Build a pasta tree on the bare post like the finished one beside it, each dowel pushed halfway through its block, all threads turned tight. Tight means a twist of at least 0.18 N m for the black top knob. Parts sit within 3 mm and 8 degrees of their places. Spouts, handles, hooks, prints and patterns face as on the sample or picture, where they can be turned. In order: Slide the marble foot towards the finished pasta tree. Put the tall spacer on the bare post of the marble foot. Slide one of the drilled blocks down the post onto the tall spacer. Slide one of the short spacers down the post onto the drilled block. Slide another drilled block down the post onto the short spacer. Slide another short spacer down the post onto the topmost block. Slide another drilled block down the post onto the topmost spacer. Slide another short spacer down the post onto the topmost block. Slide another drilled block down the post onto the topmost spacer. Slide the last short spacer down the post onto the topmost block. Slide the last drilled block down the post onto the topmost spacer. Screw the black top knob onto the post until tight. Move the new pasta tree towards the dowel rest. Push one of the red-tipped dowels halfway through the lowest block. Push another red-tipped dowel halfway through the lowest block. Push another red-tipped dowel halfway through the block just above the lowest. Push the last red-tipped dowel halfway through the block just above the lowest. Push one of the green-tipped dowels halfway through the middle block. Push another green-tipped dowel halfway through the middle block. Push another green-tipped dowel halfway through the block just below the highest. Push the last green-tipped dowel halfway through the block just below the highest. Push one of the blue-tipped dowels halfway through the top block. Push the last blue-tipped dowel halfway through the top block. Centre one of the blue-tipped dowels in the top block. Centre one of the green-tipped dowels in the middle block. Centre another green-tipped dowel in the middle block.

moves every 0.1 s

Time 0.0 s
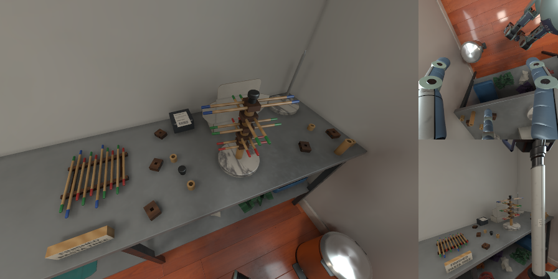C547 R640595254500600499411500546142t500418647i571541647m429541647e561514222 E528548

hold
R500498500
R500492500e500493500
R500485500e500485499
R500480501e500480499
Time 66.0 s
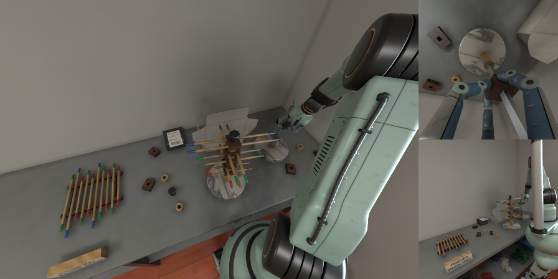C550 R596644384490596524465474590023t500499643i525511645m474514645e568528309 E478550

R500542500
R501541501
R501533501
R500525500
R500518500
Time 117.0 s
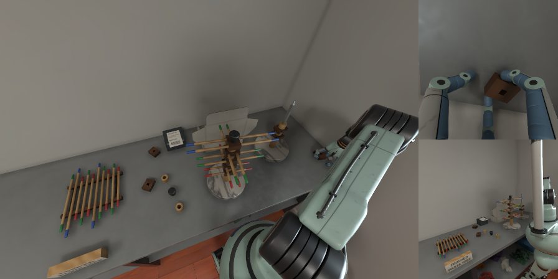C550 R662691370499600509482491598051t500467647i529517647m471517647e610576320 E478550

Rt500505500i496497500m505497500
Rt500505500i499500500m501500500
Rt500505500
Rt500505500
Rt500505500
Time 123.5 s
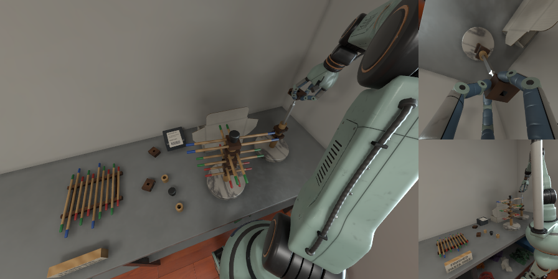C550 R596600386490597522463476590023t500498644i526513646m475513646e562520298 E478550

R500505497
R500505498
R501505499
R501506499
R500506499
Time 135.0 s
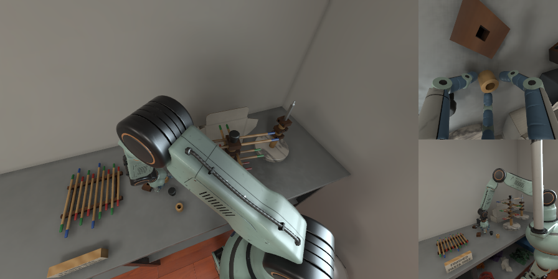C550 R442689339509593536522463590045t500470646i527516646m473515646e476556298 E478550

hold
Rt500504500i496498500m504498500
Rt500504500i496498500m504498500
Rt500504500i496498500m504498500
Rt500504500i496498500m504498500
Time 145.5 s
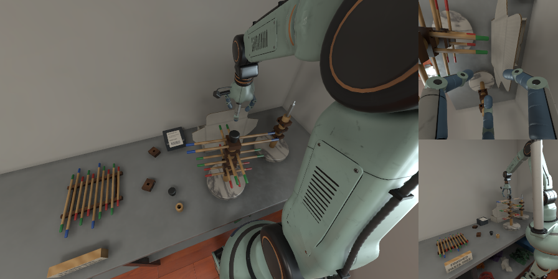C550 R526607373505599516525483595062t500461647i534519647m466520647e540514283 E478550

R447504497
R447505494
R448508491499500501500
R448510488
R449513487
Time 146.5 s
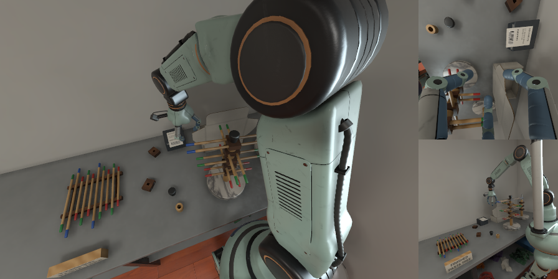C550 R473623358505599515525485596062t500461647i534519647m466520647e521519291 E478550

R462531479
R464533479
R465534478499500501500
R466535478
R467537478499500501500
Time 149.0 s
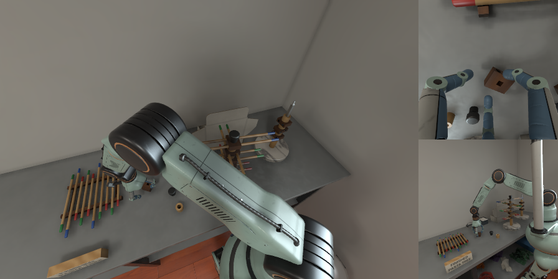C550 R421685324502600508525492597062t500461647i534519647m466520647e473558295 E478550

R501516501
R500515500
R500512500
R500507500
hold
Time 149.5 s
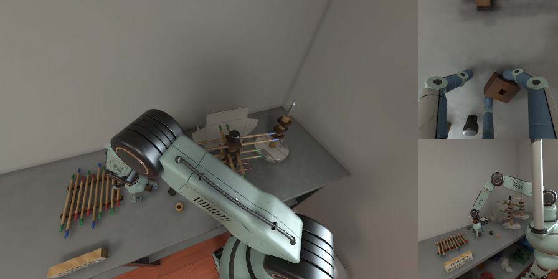C550 R421691324502600508525492597062t500461647i534519647m466520647e471562296 E478550

hold
Rt500505500i495497500m504497500
hold
Rt500505500m504497500
Rt500505500i495497500m505498500
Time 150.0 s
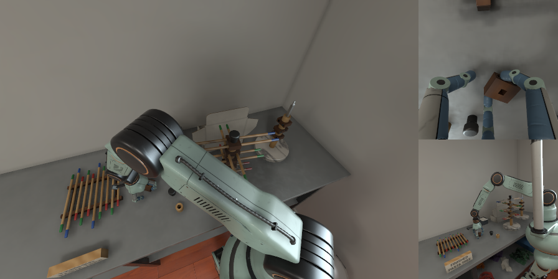C550 R421691324502600508525492597051t500467647i529517647m470517647e471562296 E478550

Rt500505500i495497500m505498500
Rt500505500i495497500m505498500
Rt500505500i500501500m500501500
Rt500505500m498501500
Rt500505500
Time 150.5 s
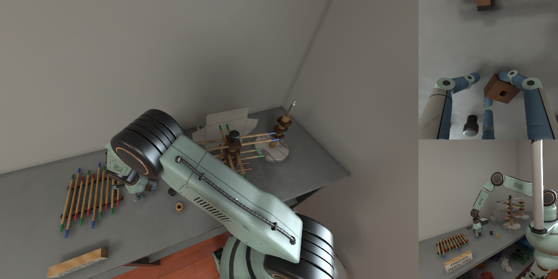C550 R421691324502600508525492597043t500475647i527516647m472516647e471562296 E478550

Rt500505500
Rt500505500
Rt500505500
Rt500505500
Rt500505500
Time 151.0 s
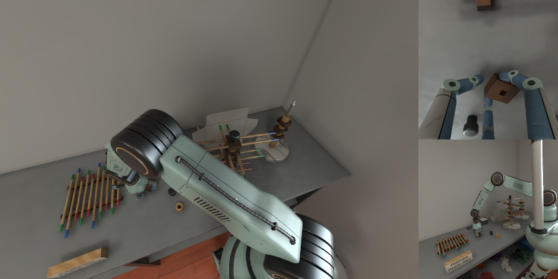C550 R421691324502600508525492597039t500483647i527516647m471516647e471562296 E478550

Rt500505500
Rt500505500
Rt500505500
Rt500505500
Rt500505500
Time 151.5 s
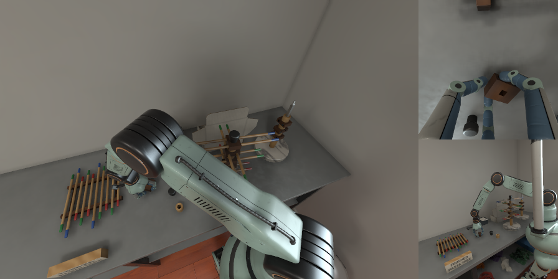C550 R421691324502600508525492597033t500491647i527516647m471516647e471562296 E478550

Rt500505500
Rt500503500i499499500m501500500
Rt500505497i491494497m509495497
Rt500502500i495497500m505497500
Ri499499500m501500500
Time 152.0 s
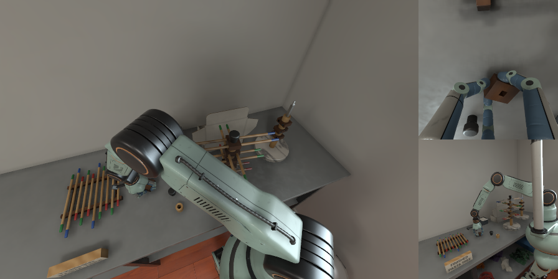C550 R421691324502600508525492597026t500495646i525514647m474515647e471562296 E478550

Rt500506497i490495497m510495497
Rt500514491i480489490m520489491
Rt500519486i473485484m527485485
Rt500517488
Ri473487485
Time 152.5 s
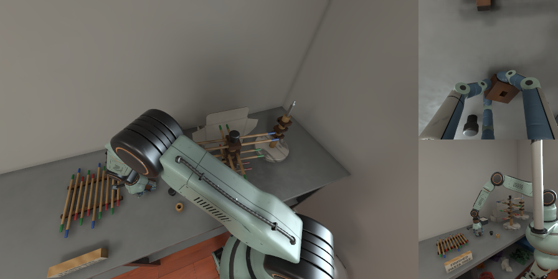C550 R421691324502600508525492597023t500498644i525512646m474513646e471562296 E478550

Rt500515490i472487485
hold
Ri472488485m528487486
hold
R500499500
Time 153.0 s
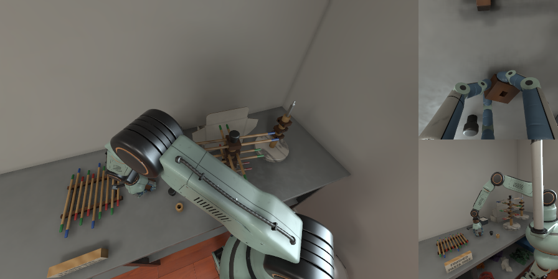C550 R421691324503600508525492597023t500498644i524513646m474513646e471562296 E478550

R500491500
R502481501500501500500
R506470505500503500500
R511462509500505499500
R516457513501506499500i472489485m528488485
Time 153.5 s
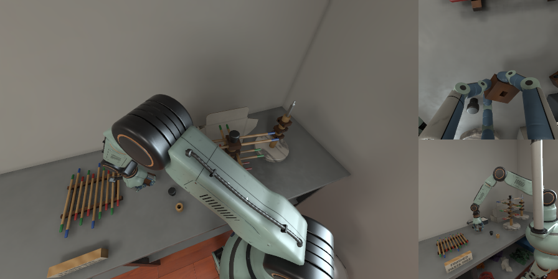C550 R424676326503600508530491595023t500499644i524513646m474513646e476554295 E478550

R521455515501507499500
R524455516500507499500
R526457517500507498500
R529459518500507498500t500514491i471489485m529489485
R532460518500507498500
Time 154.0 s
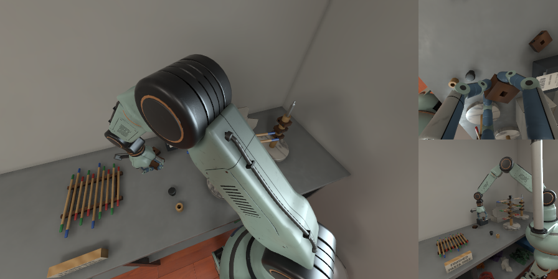C550 R439653336506599508542490590023t500499644i524513646m474514646e491537295 E478550

R534463518500507499500
R535464518501507499500
R537466518501506498500
R538468518501506498500
R540469519501507498500t500513492i471490485
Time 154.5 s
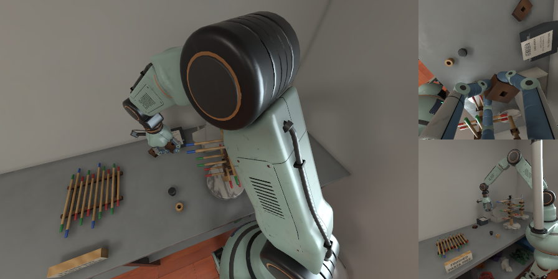C550 R459634346508599509552488584023t500499644i524513646m474514646e508526293 E478550

R541471518501507498500
R542472517500507499500
R542473516500507499500
R544474516501507498500
R545476516502508498500t500512492i470490484m530490484
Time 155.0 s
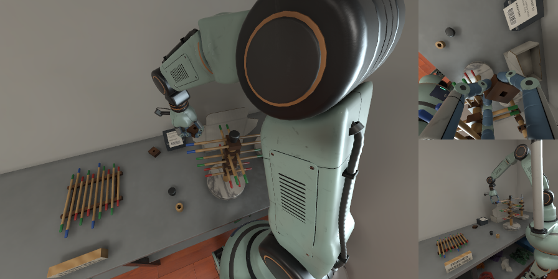C550 R482619355511599509563486576023t500499644i524513646m474514646e522519289 E478550

R545477515502508498500
R547478514501508498500
R547480514501508498500
R548482513501509498500
R548483513502509498500t500511493
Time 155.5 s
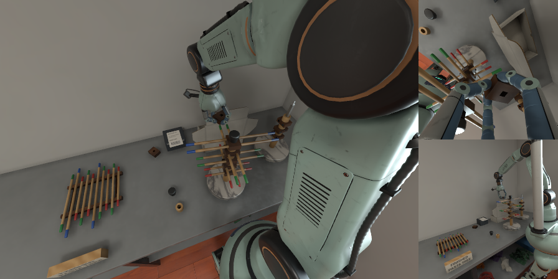C550 R508608363515599509574483565023t500499644i524513646m474514646e533515284 E478550

R549484513502509498500
R550486513502508498500
R550487514502508498500
R549488515501508498500
R550489516501507498500t500510494i470491484
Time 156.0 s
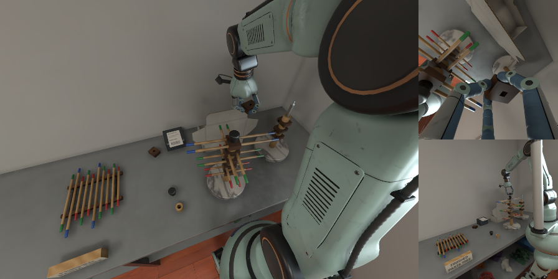C550 R535600370518598509583480552023t500499644i524513646m474514646e539513283 E478550

R550491517502507498500
R550492517502507499500
R550493517502506499500
R550495518501505498500
R550497519501504498500
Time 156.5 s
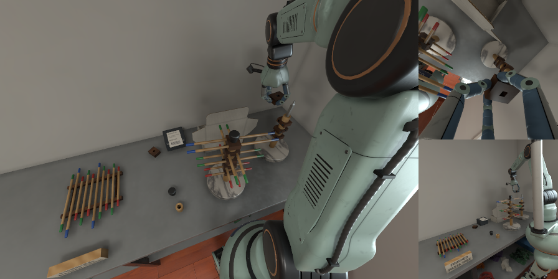C550 R563597380520598509588478542023t500498644i524513646m474514646e544515289 E478550

R550499519501504499500
R550502518502503499500t500516489i473486485m527486486
R547504516502503498500
R537504512
R524504508
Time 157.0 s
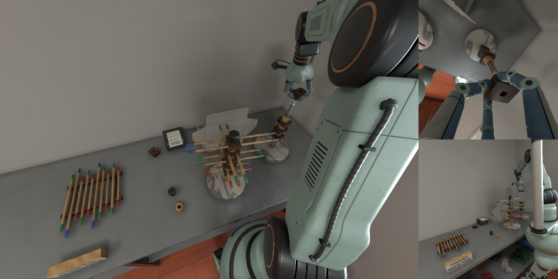C550 R587598388522597509590476537023t500499644i524513646m474513646e552520299 E478550

R512502504
R505500502
hold
hold
R500500500500501500500
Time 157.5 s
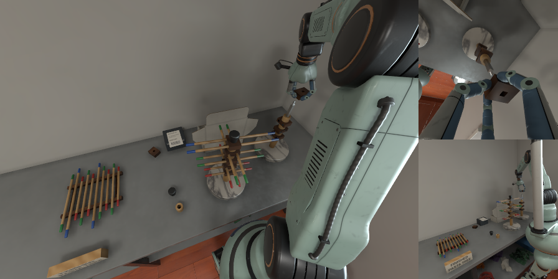C550 R589598389522597510590476537023t500499644i524513646m474513646e553521300 E478550

hold
hold
R499502500
R498504500
R497504500
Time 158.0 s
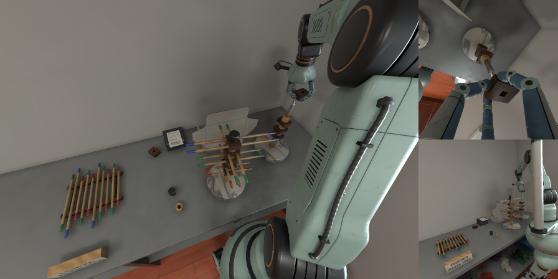C550 R588599389522597509590476536023t500499644i524513646m474513646e553521300 E478550

R497504500500500501500
R497505500
R497506500499500501500
R498505500
R499505500
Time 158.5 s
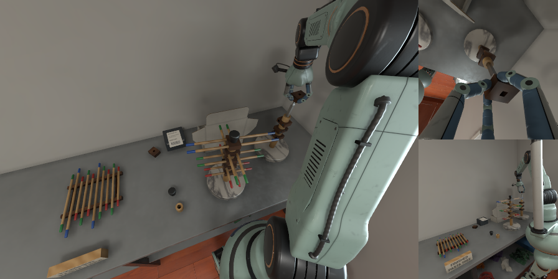C550 R587602389521597509590477536023t500499644i524513646m474513646e553521301 E478550

R499506500
R498506500
R498505500
R499505500
R499505500500501501500
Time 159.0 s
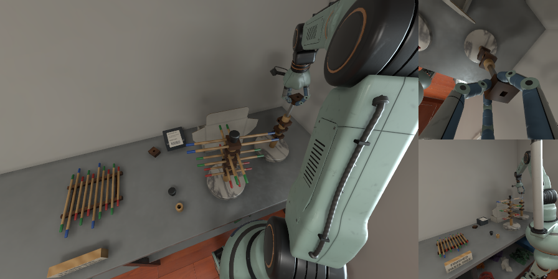C550 R586605389521597508590478536023t500499644i524513646m474513646e553521302 E478550

R499505500
R499505500
R499506500
R499506499
R500506500
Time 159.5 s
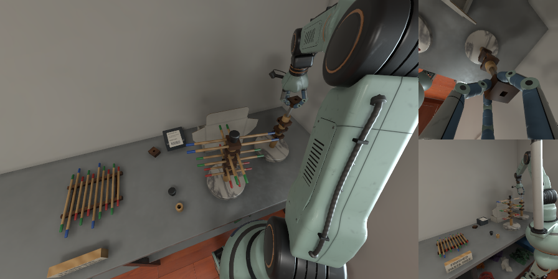C550 R586608389520598508591478536023t500499644i524513646m474513646e553522303 E478550

R500505500
R500505500
R500506500
hold
R500502500
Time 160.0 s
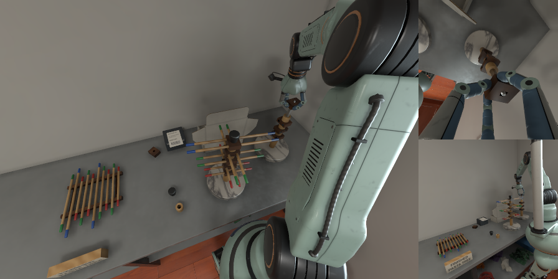C550 R586611389520598508591478536023t500499644i524513646m474513646e553522303 E478550

hold
hold
hold
R500504500
R500511500
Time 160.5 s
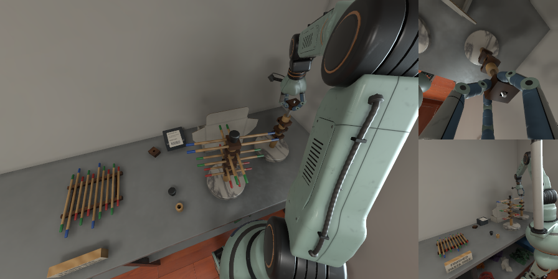C550 R586612389520598508591478536023t500499644i524513646m474513646e553522304 E478550

R500520500
R500527500
R500526500
R500519500
R500512500
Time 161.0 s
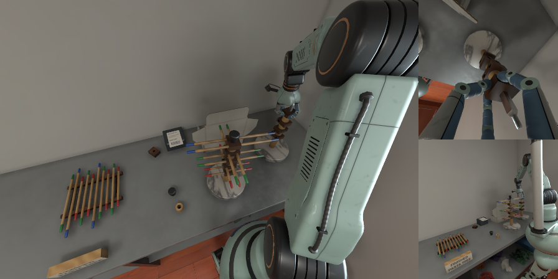C550 R586624389520598508591478536023t500499644i524513646m474513646e554525307 E478550

R500509500
R500506500
R500502499499500500500
hold
R500500500
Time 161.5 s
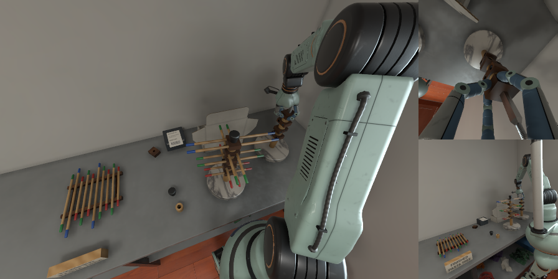C550 R586626389520598507591479536023t500499644i525512646m474514646e554526309 E478550

Rt500515490i474487486m525487487
Rt500507496i487493495m513493495
Rt500499500i501500500m500500501
Rt500498500i502501500m498501500
Rt500496500i504502500m496502500
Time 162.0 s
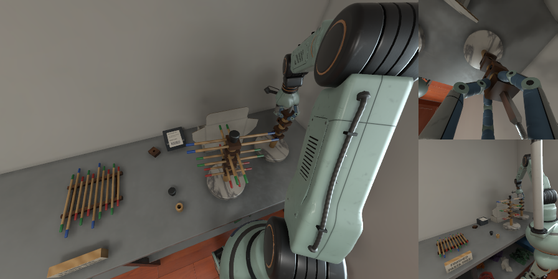C550 R586626389520598507591479536027t500496645i526514647m473515647e554526309 E478550

Rt500481501i510506500m490506500
Rt500468501i515510500m484510500
Rt500473501i509506500m490506500
Ri502502500m498502500
Ri495498500m505498500
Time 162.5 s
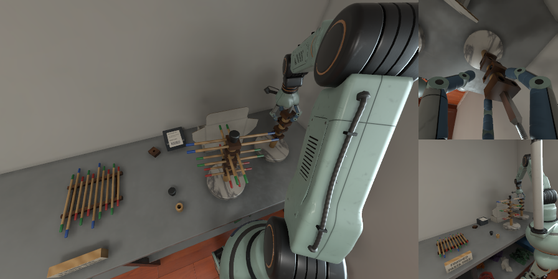C550 R586626389520598507591479536066t500464646i537521647m461522647e554526309 E478550

Ri494497500m508496500
hold
Rt500499501
hold
hold
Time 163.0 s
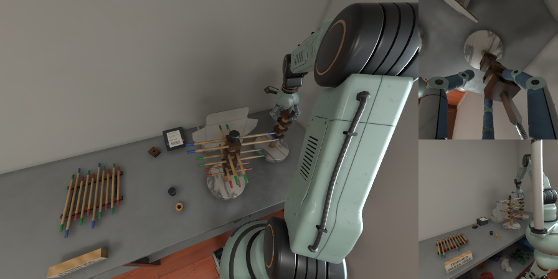C550 R586626389520598507591479536058t500463647i532519647m468519647e554526309 E478550

hold
R498491499t500498500i502501500m498501500
R493482497
R484477493
R476475490t500506500i495497500m505497500
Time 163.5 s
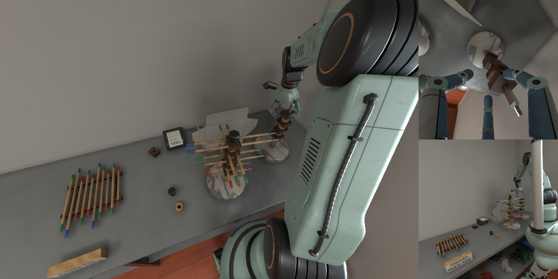C550 R581618387520598508591478536062t500461647i534519647m466519647e552523305 E478550

R467475487500499500500t500506500i495497500m505497500
R461475484501498499500t500506500m505497500
R456476481501498499500t500503499i497498499m503498499
R454479479501498499500t500510497i489494496m512493496
R453482479500498498500t500504499i495497499m505497499
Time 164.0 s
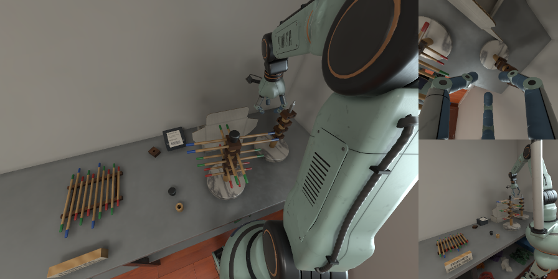C550 R559606377523597511589475539038t500473645i524514645m477513645e544516290 E478550

R452482478500498498500t500508498i490495497m510494497
R452484478501498499500t500496502i504502502m495503502
R453485477501498499500i505503502
R453486476500498499500
R452487475500498499500
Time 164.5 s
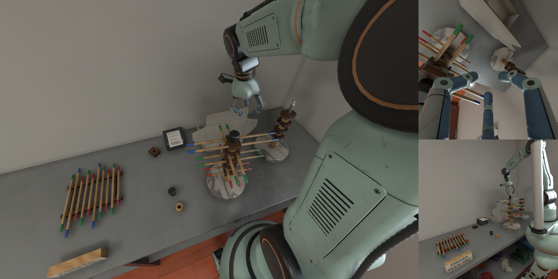C550 R533597365526596514586471541044t500470647i526515646m474515647e540512277 E478550

R452489474500498499500t500499500
R452490473500498499500
R454492471500498499500
R455494470
R455498468500499500500
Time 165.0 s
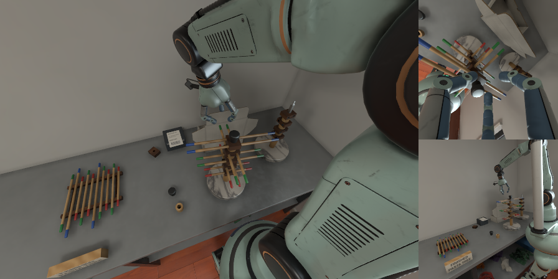C550 R508592349528595516584468544045t500469647i526515646m473515647e539511270 E478550

R455502468500498499500
R455506467
R456509468
R457514469
R457519470
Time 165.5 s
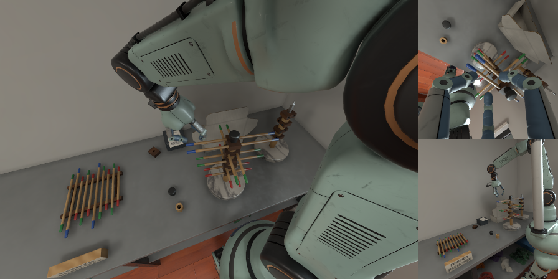C550 R484597331529594517583466545045t500469647i526515646m473515647e534511271 E478550

R460526472
R465533474499500500500
R471540476
R476545478
R482548481
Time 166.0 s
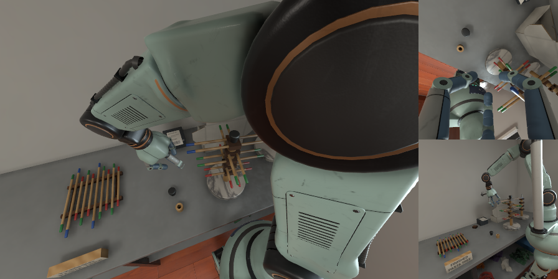C550 R468617318530594517582466545045t500469647i526515646m473515647e520515275 E478550

R486551483500499500500
R490552485
R493553486500499500500
R496553487500499500500
R497553488500499500500
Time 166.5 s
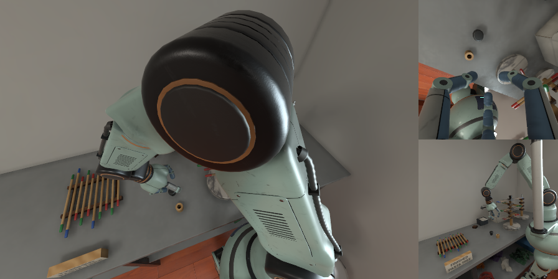C550 R464646310531593518581464546045t500469647i526515646m473515647e503523279 E478550

R498553488500499500500
R500553489
R501553490500499500500
R502551491501499499500
R502540493
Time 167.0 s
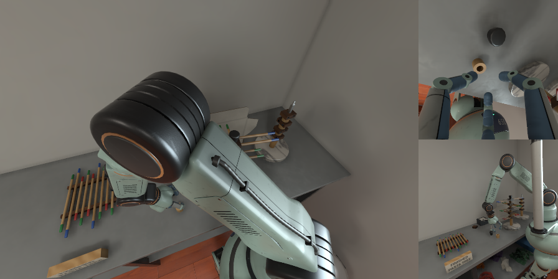C550 R464674304532593519580462547045t500469647i526515646m473515647e485537282 E478550

R501527495
R501513497
R500505499
hold
R500500500
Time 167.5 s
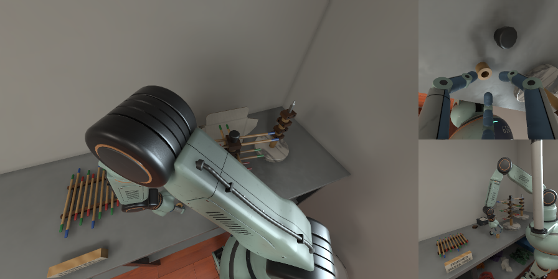C550 R464680303532593520580463547045t500469647i526515646m473515647e480542283 E478550

R500500500
hold
hold
R501506500500499500500
R502512501
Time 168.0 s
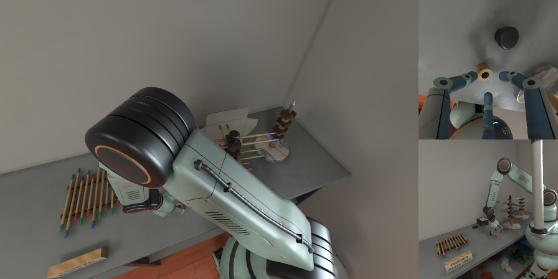C550 R465681303532593520579463548045t500469647i526515646m473515647e479543283 E478550

R502516501
R501516501
R500516500
R500514500
R500508500
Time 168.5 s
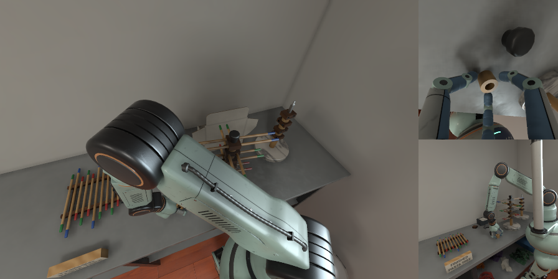C550 R465689304532593520579463548044t500470646i526515646m473515647e475549285 E478550

hold
R501501500t500504500i496498500m504498500
R501501500500500499500
Rt500504500i496498500m505497500
Rt500504500i496498500m504497500
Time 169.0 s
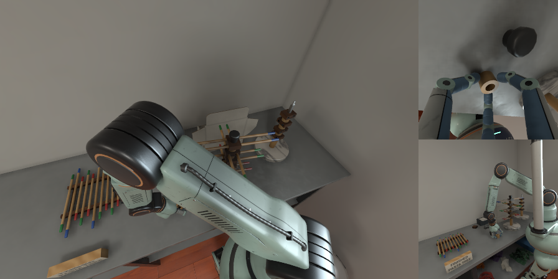C550 R465690304532593520579462548035t500475646i523513646m478513647e474550285 E478550

Rt500504500i496498500m504497500
Rt500504500i496497500m505498500
Rt500501500i499499499m502499499
Rt500503498i495497497m506497497
Rt500506497i490495496m510494495
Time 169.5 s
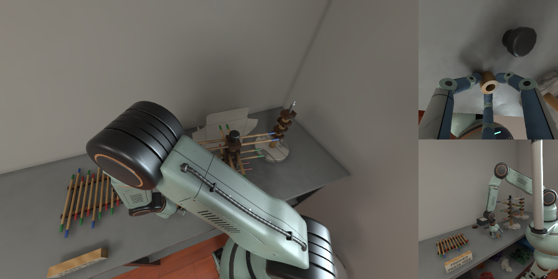C550 R465690304532593520579462548030t500478646i520512646m480511646e474550285 E478550

Rt500508497i489494496m511493495
hold
Ri490495496
hold
Rm511495495
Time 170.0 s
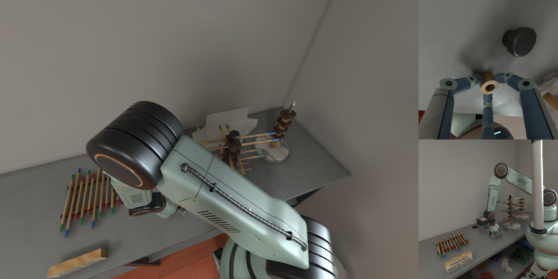C550 R465690304532593520579462548028t500478646i520511646m480511646e474550285 E478550

hold
R500498500
R500491500
R501481500
R503470499499499500500
